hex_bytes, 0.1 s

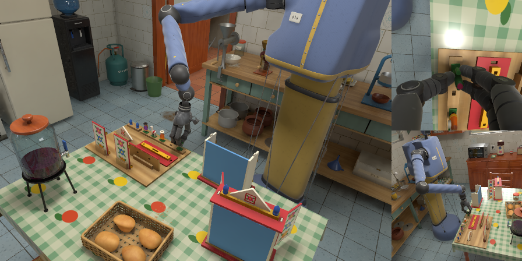R -33 807 1126, -8 99 -11, -59 -14 -80, 6, tips 0 -14 176, 15 13 178, -15 16 177. Base. Camera 880, 3 55 84, 100 -6 0

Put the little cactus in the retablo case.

7FF8097B9800800800FFF800800800800800800800800800800800800
